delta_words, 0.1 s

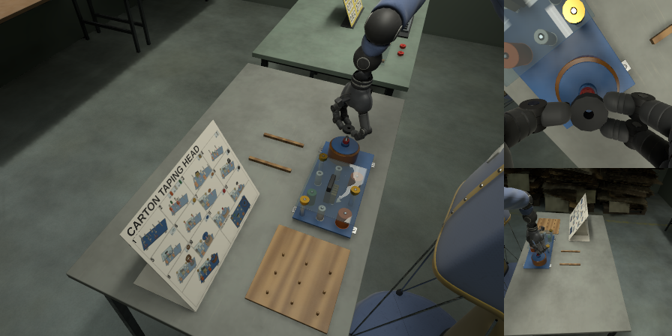R 324 763 895, 0 100 0, -44 0 90, 29, tips 0 -28 158, 15 24 160, -15 23 160. Base. Camera 903, 0 73 69, 100 0 0

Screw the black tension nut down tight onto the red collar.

R down 8 near 1 tipaway 0 close 15t500507498i500493497m500494498 B500500500
